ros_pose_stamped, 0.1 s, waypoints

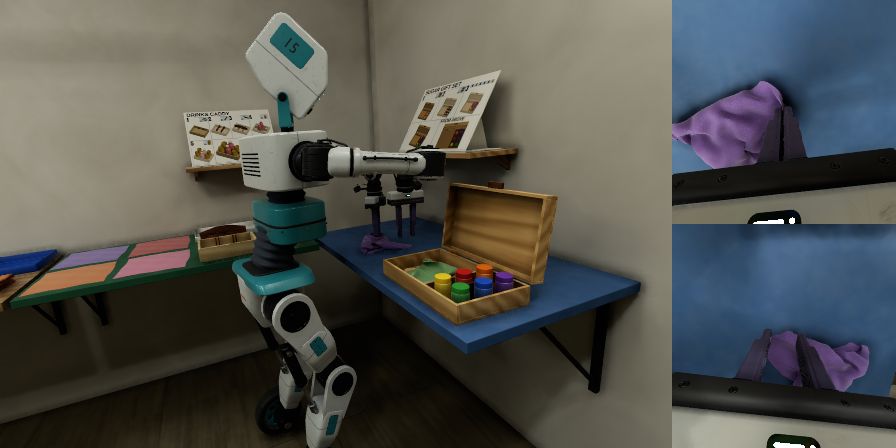R 474 -103 867, 0 1 -100, -94 35 0, 39. L 482 93 830, 0 -4 -100, 83 56 -2, 2. Base. Camera -398 -1081 1234, 49 84 -23, 85 -51 -8
right_pose: {position: {x: 0.4744, y: -0.1035, z: 0.8671}, orientation: {x: -0.570, y: 0.822, z: 0.003, w: 0.001}}
right_gripper: {position: 0.0386}
left_pose: {position: {x: 0.4822, y: 0.0929, z: 0.8300}, orientation: {x: 0.471, y: 0.882, z: -0.017, w: 0.006}}
left_gripper: {position: 0.0020}
base: {forward: 0.0000, left: 0.0000, turn_left: 0.000}

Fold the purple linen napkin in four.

right_pose: {position: {x: 0.4946, y: -0.0724, z: 0.8403}, orientation: {x: -0.518, y: 0.856, z: 0.000, w: 0.000}}
left_pose: {position: {x: 0.4812, y: 0.0977, z: 0.8293}, orientation: {x: 0.459, y: 0.883, z: -0.092, w: 0.030}}
left_gripper: {position: 0.0000}
base: {forward: 0.0001, left: -0.0001, turn_left: 0.000}
